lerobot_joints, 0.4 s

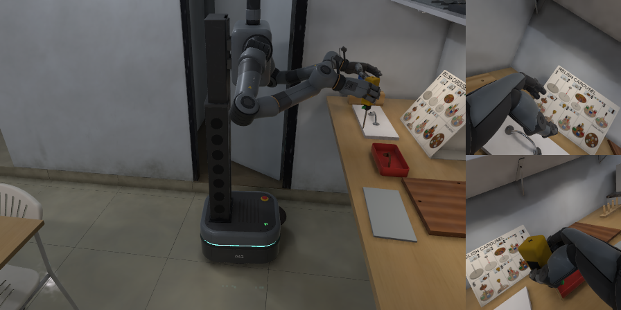R joints -19 63 -4 142 -1 -51 130, 521 -299 263, 70 52 -49, 63 -77 7, 36, tips 23 19 124, 26 71 125, 6 70 124, -14 68 121. L joints 13 23 -26 114 -1 -45 106, 641 56 227, 52 -77 -37, -83 -56 1, 68, tips 17 -4 124, 27 -89 125, 6 -89 125, -13 -40 66. Torso joints 678. Base. Camera 48 -1632 702, -5 88 -48, 100 5 -1
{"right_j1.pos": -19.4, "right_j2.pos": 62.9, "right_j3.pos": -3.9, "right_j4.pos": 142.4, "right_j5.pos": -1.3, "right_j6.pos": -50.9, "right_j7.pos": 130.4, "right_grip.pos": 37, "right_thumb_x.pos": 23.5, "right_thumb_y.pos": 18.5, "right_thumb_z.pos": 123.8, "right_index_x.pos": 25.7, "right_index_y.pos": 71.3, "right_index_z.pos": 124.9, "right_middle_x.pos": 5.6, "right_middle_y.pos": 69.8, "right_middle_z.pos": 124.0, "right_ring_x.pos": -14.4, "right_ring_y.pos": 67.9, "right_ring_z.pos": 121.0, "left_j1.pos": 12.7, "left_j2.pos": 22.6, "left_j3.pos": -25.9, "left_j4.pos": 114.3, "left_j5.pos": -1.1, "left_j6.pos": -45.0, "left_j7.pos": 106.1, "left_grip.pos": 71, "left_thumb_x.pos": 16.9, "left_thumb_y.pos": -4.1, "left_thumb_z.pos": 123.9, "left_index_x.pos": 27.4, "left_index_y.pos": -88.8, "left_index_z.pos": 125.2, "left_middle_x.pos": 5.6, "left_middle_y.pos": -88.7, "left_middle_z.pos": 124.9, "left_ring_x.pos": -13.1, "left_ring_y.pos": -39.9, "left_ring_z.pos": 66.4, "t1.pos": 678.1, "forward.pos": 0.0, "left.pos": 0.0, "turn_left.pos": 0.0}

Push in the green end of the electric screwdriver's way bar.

{"right_j1.pos": 7.1, "right_j2.pos": 56.5, "right_j3.pos": -27.2, "right_j4.pos": 134.9, "right_j5.pos": -6.1, "right_j6.pos": -62.3, "right_j7.pos": 131.3, "right_grip.pos": 21, "right_thumb_x.pos": 24.5, "right_thumb_y.pos": 48.7, "right_thumb_z.pos": 115.7, "right_index_x.pos": 23.7, "right_index_y.pos": 53.3, "right_index_z.pos": 119.9, "right_middle_x.pos": 5.6, "right_middle_y.pos": 60.9, "right_middle_z.pos": 120.9, "right_ring_x.pos": -14.5, "right_ring_y.pos": 64.5, "right_ring_z.pos": 120.1, "left_j1.pos": 15.7, "left_j2.pos": 18.9, "left_j3.pos": -28.4, "left_j4.pos": 108.0, "left_j5.pos": -5.5, "left_j6.pos": -43.0, "left_j7.pos": 108.5, "left_grip.pos": 71, "left_thumb_x.pos": 17.1, "left_thumb_y.pos": -4.2, "left_thumb_z.pos": 123.9, "left_index_x.pos": 27.0, "left_index_y.pos": -89.1, "left_index_z.pos": 125.2, "left_middle_x.pos": 5.6, "left_middle_y.pos": -88.8, "left_middle_z.pos": 124.9, "left_ring_x.pos": -13.3, "left_ring_y.pos": -39.9, "left_ring_z.pos": 65.6, "t1.pos": 678.5, "forward.pos": -0.1, "left.pos": 0.0, "turn_left.pos": 0.0}
